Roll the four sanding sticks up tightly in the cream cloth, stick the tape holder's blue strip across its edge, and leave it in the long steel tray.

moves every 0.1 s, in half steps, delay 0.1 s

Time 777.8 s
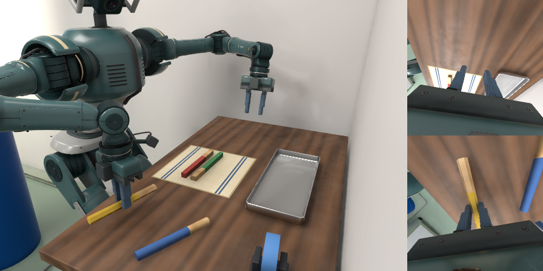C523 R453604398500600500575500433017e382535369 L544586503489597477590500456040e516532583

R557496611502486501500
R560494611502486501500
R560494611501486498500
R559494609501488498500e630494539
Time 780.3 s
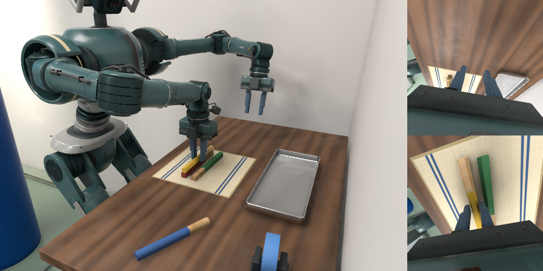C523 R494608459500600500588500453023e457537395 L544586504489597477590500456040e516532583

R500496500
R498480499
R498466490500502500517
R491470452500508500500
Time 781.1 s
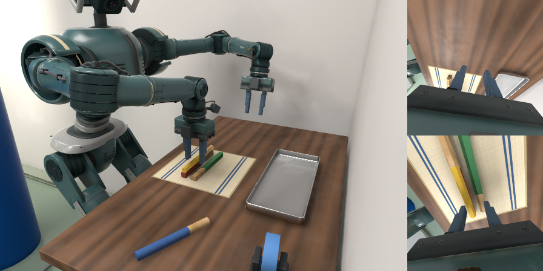C523 R491602442500600500584500446040e445533384 L544586503489597477590500456040e516532583

R476496376499520502500e413498451
R477498377499520502500e412496458
R477498377500518500500
R477494377500518500500
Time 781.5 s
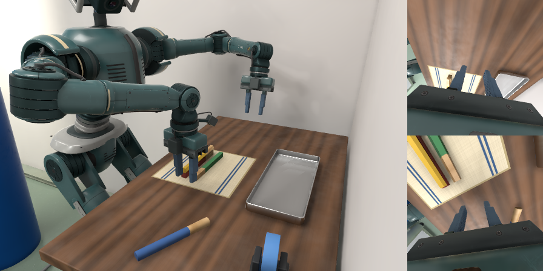C523 R486601416500600500575500434040e426532373 L544586504489597477590500456040e516532583

R477494377499518502500
R479496378499518502500
R479496384498518499500
R482498405498514499500
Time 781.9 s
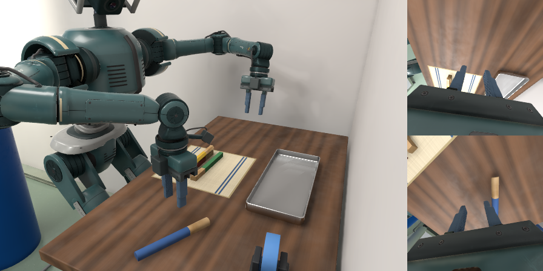C523 R481600390500600501566501425040e410533368 L544586504489597477590500456040e516532583

R489498437500510500500
R495498464499506502500e490494499
R496500480e497492500
R499500492
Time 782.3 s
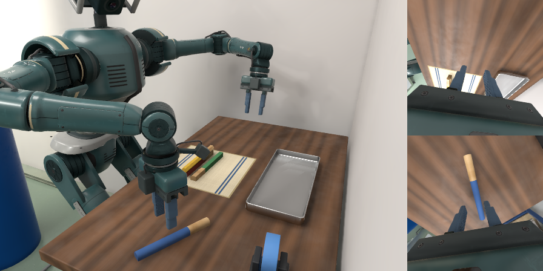C523 R478600374500600500559500420040e404533367 L544586504489597477590500456040e516532583

R500500497500502500500
hold
hold
R515532507
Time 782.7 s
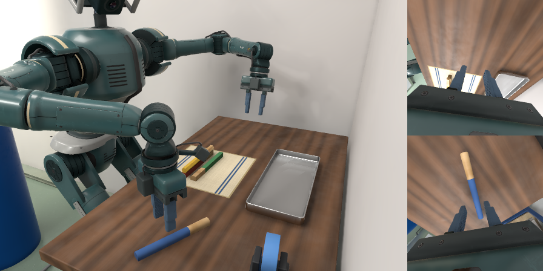C523 R478600373500600500559500419040e404532367 L544586504489597477590500456040e516532583

R529562512500498500500
R523566510
R509546505
R502524501
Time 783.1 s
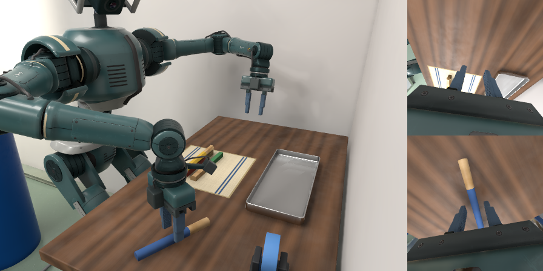C523 R482609375499600500559501420040e409536368 L544586504489597477590500456040e516532583

R500508500
hold
R500500500500500500460
R500500500
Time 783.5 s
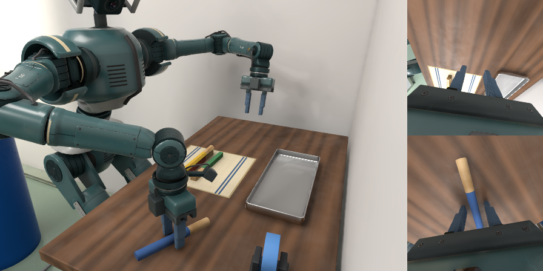C523 R482612375500600500559500420040e410537368 L544586504489597477590500456040e516532583

hold
hold
hold
hold
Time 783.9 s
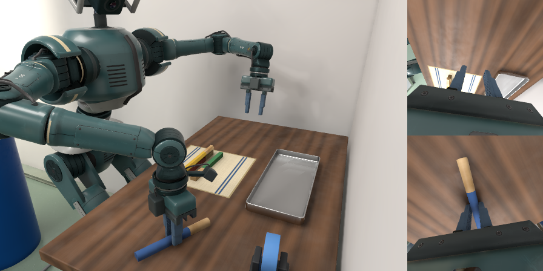C523 R482613375500600500559500420017e410537368 L544586504489597477590500456040e516532583

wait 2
R502468504
R505436512500498500500
R514420539500492500500
R523426571500486500500
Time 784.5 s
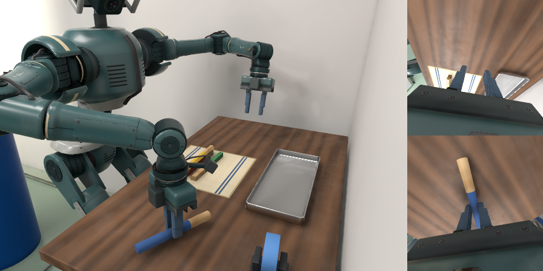C523 R483606376500600500560500420017e409535368 L544586503489597477590500456040e516532583

R534450595500482500500e546476511
R537476609500480500500e562482517
R541492615500480500500e573488523
R542498616500480500500e582492531
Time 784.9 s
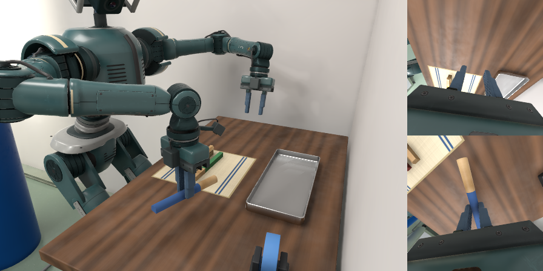C523 R489595395500600500569500428017e418530370 L544586504489597477590500456040e516532583

R542500619500478500500
R542502619500478500500
R542502619502478501500
R542502616503478500500
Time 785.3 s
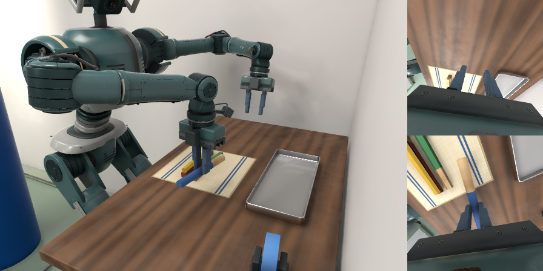C523 R498595420500600499580500440017e437529378 L544586504489597477590500456040e516532583

R540516612501478498500
R536530605500480497500e571512567
R525530572500488500500
R514520542500494500500
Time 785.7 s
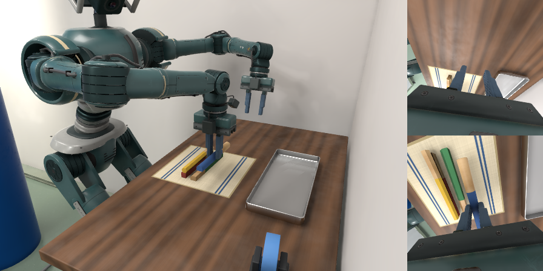C523 R506598444500600500588500453017e454531392 L544586504489597477590500456040e516532583

R509512521501496498500
R505508512
R503504505
hold
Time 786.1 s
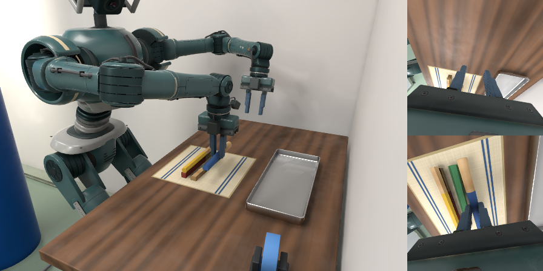C523 R509601451500600500590500456017e458533397 L544586503489597477590500456040e516532583

R500500500
hold
R496502502
R481512510500504500500
R464522517500508500500
